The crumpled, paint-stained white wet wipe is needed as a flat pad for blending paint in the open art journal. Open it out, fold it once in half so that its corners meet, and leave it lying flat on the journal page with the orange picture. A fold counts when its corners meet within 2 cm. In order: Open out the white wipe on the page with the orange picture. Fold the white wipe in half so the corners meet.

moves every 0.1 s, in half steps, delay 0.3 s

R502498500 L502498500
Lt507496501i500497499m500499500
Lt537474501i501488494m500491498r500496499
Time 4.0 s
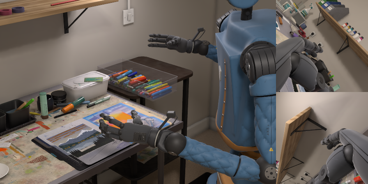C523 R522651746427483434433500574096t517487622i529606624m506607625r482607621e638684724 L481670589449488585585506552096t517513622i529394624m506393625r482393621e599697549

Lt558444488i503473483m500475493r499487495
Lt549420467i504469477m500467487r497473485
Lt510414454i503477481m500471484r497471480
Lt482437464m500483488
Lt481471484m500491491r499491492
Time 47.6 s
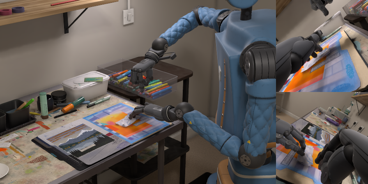C523 R500688691490594467428470437000t523544581i524548624m506544575r487540567e571629778 L505714659460587529571550450000t558397574i529391622m506394625r482393621e595702579

L502508500496498502500
L502506498
hold
hold
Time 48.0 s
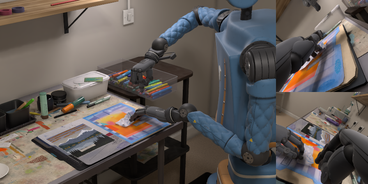C523 R500688691490594467428470437000t523544581i524548624m506544575r487540567e571629778 L505717660454586521571550450000t558397574i529391622m506394625r482393621e597701582

R504488500 L502488498
R508476504 L502470494500502496500
R510470506 L502454484502502498500
R512470506 L504446468502502498500e474502462
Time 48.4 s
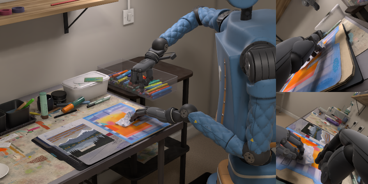C523 R500688691490594467428470437000t523544581i524548624m506544575r487540567e571630778 L505718660452586520570551450000t558397574i529390622m506392624r482393621e598701583

R512470506 L506446448504504498500e456500424
R510472504 L506446430506508498500e453494398
R510472504 L506448420508510498500e465488396
R510474504 L506450418508510498500
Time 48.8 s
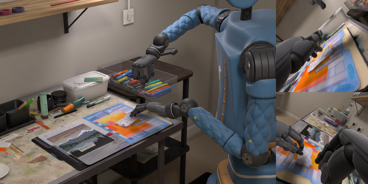C523 R501684692490594467428470437000t523544581i524548624m506544575r487540567e575627779 L506711658454586521571550450000t558397574i529391622m506394625r482393621e595702578

R506484502 L506454424506508498500
L504460434504506500500
L504468446504506500500
L504474458
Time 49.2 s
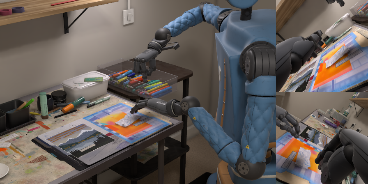C523 R504677694490594467428470437000t523544581i524548624m506544575r487540567e578625780 L507699640457586529568552448000t558397574i529391622m506394625r482393621e587699556

L502484476502502500500
R504498500
hold
hold
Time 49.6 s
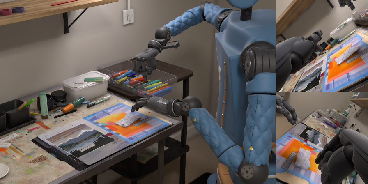C523 R504677694490594467428470437000t523544581i524548624m506544575r487540567e578625780 L508692629458585533566553446000t558397574i529391622m506394625r482393621e586694542

hold
Rt500500507i501508502m500500504r500500501
Rt498492528i502524505m500504520r500499513 L502498498
Rt495468541i504543503m500524541r500513540
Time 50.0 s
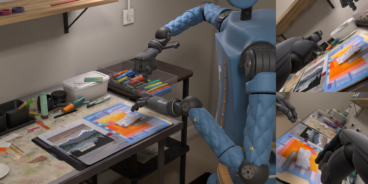C523 R504677694490594467428470437000t523544581i524548624m506544575r487540567e579625780 L508691628459585534565553446000t558397574i529391622m506394625r482393621e585693540

Rt495450532i505547497m500555542r497544551
Rt496453513m500552526r495560538
Rt499473500i502517496m500537507r496547513
Rt499488497m500517500r498526500
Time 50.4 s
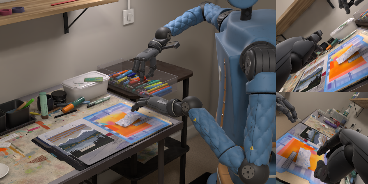C523 R504677694490594467428470437026t520526617i527582629m506556609r487544597e579625780 L508691628459585534565553446000t558397574i529391622m506394625r482393621e585693540

Rr499512498
hold
Rt500499500
hold
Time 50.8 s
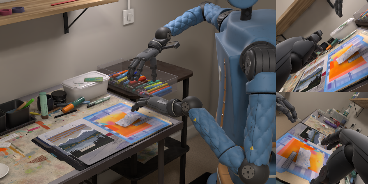C523 R504677694490594467428470437096t517489622i529605624m506606625r482603622e579625780 L508691628459585534565553446000t558397574i529391622m506394625r482393621e585693540

hold
hold
hold
hold
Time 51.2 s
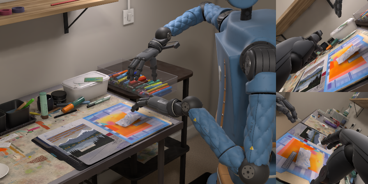C523 R504677694490594467428470437096t517487622i529606623m506607625r482606621e579625780 L508691628459585534565553446000t558397574i529391622m506394625r482393621e585693540

hold
hold
hold
hold
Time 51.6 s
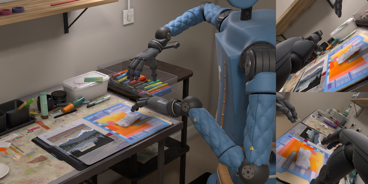C523 R504677694490594467428470437096t517487622i529606623m506607625r482606621e579625780 L508691628459585534565553446000t558397574i529391622m506394625r482393621e585693540

hold
hold
hold
hold
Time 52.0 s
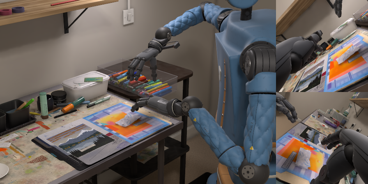C523 R504677694490594467428470437096t517487622i529606623m506607625r482606621e579625780 L508691628459585534565553446000t558397574i529391622m506394625r482393621e585693540

done
